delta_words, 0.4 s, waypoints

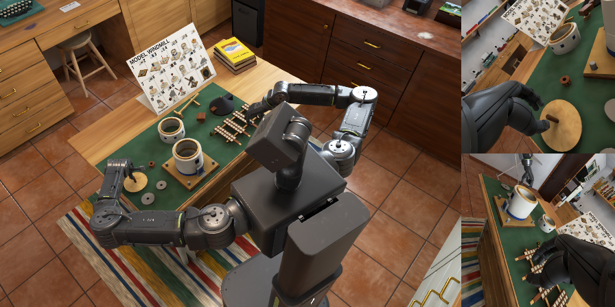R 66 1064 966, 0 100 0, -99 0 16, 23, tips 12 21 105, 20 57 106, 5 58 106, -8 34 55, -18 33 49. L -451 1143 775, 0 100 0, 29 0 -96, 25, tips 12 -21 105, 20 -58 105, 5 -58 105, -9 -34 55, -18 -33 50. Base. Camera 1226, -3 80 60, 100 3 0

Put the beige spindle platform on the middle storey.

R close 1t500500500i500500500l500500500 L right 2 down 35 tipaway 0 close 11t500492500i500506500m500507500r500500500l500500500 B500500500
